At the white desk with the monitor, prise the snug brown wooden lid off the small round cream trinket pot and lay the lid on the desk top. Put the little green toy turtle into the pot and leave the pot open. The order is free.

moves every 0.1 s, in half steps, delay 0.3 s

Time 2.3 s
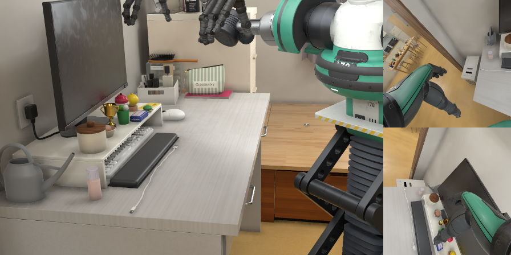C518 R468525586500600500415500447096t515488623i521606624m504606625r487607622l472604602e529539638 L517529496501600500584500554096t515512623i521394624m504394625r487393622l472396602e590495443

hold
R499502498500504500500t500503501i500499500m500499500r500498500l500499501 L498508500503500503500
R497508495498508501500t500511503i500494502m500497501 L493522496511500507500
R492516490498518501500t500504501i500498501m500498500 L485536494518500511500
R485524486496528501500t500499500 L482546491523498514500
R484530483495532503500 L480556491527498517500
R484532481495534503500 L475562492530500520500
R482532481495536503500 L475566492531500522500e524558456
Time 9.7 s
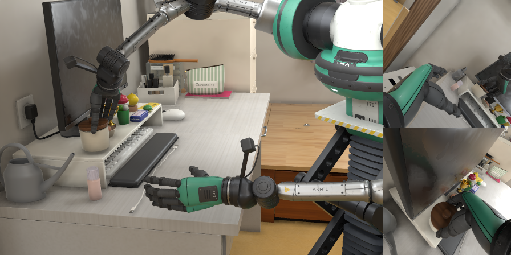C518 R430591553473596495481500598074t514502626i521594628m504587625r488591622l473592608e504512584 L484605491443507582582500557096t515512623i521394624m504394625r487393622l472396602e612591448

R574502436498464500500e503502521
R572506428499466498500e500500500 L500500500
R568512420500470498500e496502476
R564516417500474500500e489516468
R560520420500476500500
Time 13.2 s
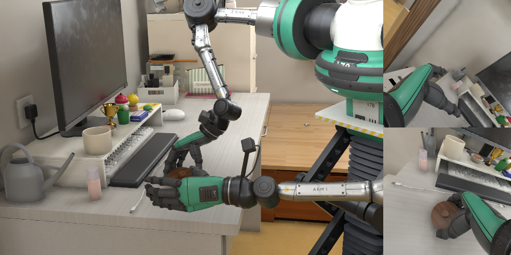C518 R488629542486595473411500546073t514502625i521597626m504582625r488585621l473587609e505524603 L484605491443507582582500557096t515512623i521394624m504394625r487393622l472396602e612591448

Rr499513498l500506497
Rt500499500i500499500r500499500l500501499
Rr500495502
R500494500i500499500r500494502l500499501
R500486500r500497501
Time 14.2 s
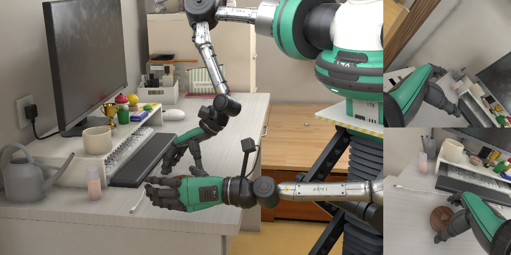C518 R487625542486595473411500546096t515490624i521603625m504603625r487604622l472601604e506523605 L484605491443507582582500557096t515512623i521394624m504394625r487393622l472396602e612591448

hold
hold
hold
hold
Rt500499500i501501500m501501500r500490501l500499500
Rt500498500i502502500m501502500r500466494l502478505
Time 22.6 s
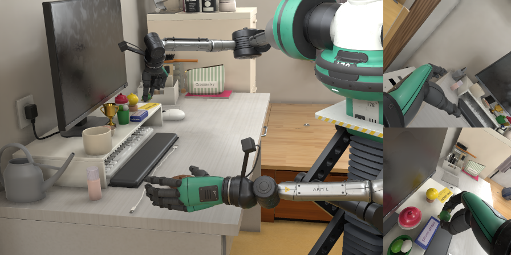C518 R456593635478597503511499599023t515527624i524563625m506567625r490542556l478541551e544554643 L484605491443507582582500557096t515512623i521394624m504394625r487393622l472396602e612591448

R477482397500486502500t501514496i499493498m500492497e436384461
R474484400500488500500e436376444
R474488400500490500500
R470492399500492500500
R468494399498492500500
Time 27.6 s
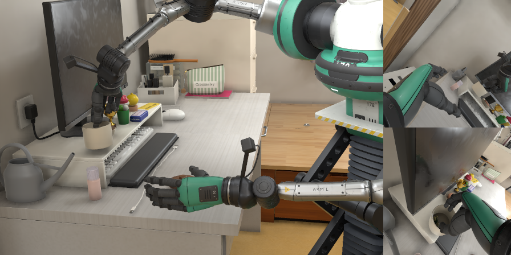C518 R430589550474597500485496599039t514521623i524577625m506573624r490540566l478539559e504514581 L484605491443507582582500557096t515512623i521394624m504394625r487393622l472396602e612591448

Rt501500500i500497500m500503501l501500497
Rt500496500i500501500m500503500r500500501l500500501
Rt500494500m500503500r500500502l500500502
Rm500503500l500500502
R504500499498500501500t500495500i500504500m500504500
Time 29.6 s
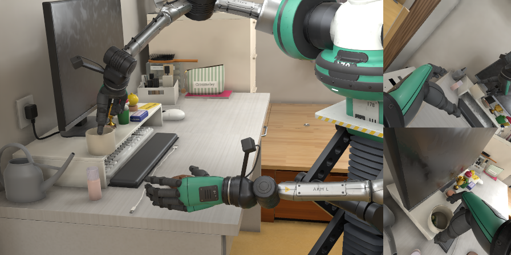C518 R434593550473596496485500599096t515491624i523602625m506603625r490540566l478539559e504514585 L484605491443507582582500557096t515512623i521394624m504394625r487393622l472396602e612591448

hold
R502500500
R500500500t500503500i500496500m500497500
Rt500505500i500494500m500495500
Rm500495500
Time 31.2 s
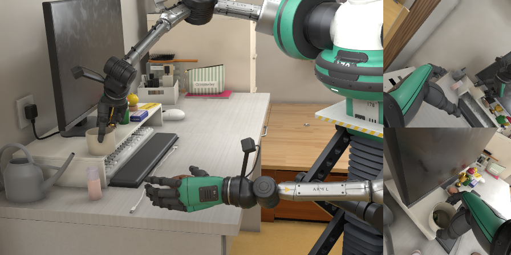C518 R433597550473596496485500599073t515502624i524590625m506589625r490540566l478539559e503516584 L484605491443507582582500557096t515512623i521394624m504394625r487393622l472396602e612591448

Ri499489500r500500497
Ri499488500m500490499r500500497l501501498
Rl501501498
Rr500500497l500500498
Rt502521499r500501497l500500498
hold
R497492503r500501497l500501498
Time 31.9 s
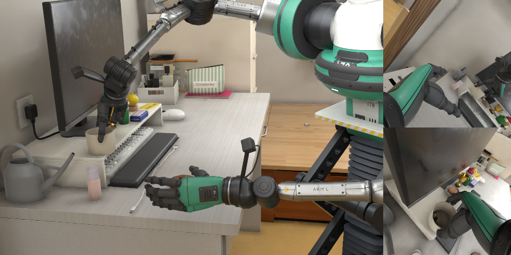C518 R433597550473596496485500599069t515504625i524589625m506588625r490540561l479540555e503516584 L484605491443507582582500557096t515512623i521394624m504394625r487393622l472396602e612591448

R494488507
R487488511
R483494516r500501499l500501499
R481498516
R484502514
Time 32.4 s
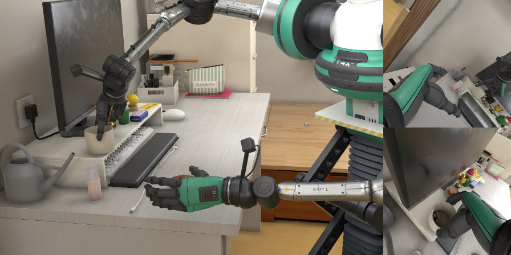C518 R432596551473596496485500599069t515504625i524589625m506588625r490541557l478541552e503515584 L484605491443507582582500557096t515512623i521394624m504394625r487393622l472396602e612591448

R489506510r499501499l500500499
R495510505t501516499i499491500m500493499r500501499
Rt500505500i500497500m500498500r500501500l501500500
R500500500t500499500i500501500m500501500r500499501l500500501
Rt500499500
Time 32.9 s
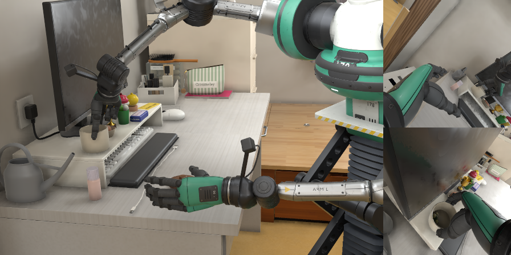C518 R428597555473596496485500599069t515504625i524589625m506588625r490542556l478542551e503517584 L484605491443507582582500557096t515512623i521394624m504394625r487393622l472396602e612591448

Rt500499500i500502500m500502500
Rt500498500i500503500m500503500
Rt500495500i500506500m500507500r500500501l501499501
Rt500489500i500511500m500512500r500500503l500500501
Ri499510500m500511500r500499503l501498503
Rr500499507l500499502
Rl501498505
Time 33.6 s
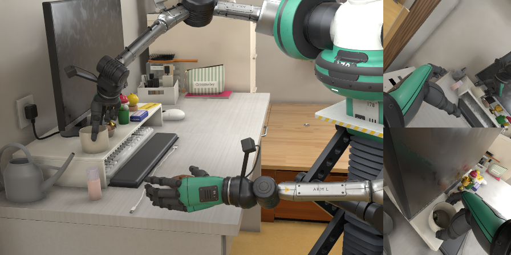C518 R428597555473596496485500599085t515496624i524597625m506596625r490541558l478541552e503517584 L484605491443507582582500557096t515512623i521394624m504394625r487393622l472396602e612591448

hold
Rr500500502l501499504
hold
Rr500500501
hold
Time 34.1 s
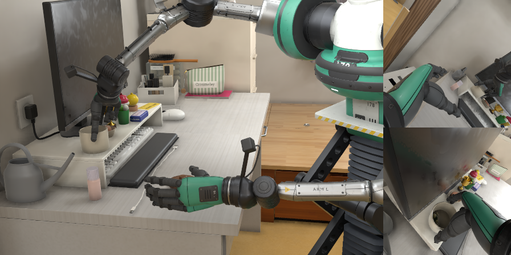C518 R428597555473596496485500599096t515491624i523603625m506603625r490540565l479539558e503517584 L484605491443507582582500557096t515512623i521394624m504394625r487393622l472396602e612591448

hold
R504486499
R511472497
R524456494
R539448491
R559450486
R577460482500500500500e514472535
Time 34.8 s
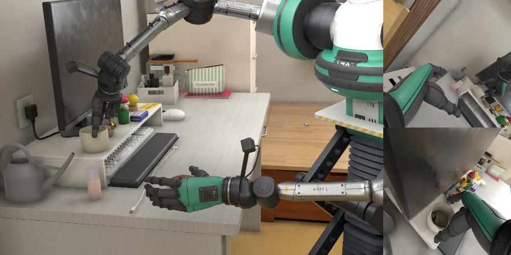C518 R430593554473596496485500599096t515491624i523603625m506603625r490540566l479539559e503515585 L484605491443507582582500557096t515512623i521394624m504394625r487393622l472396602e612591448

R585466481
R581470482
R561478487
R539486491
R520494495
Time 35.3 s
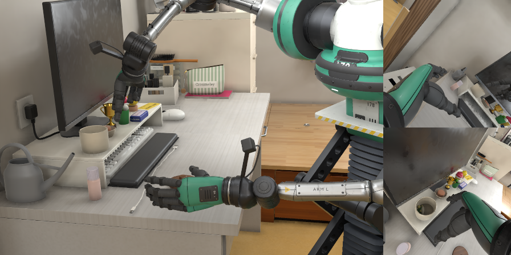C518 R448582551472596496485500599096t515491624i523603625m506603625r490540566l479539559e507507593 L484605491443507582582500557096t515512623i521394624m504394625r487393622l472396602e612591448

hold
hold
hold
hold
hold
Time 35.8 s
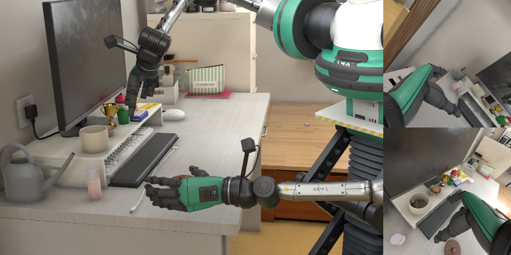C518 R455579549473596496485500599096t515491624i523603625m506603625r490540566l479539559e509504596 L484605491443507582582500557096t515512623i521394624m504394625r487393622l472396602e612591448

hold
hold
hold
hold
hold
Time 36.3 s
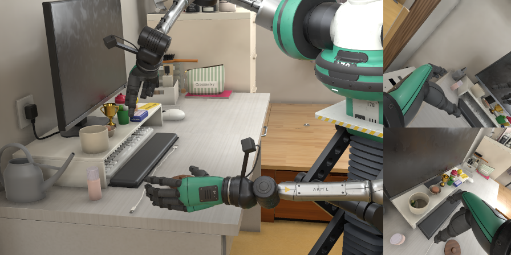C518 R455579549473596496485500599096t515491624i523603625m506603625r490540566l479539559e509504596 L484605491443507582582500557096t515512623i521394624m504394625r487393622l472396602e612591448

done
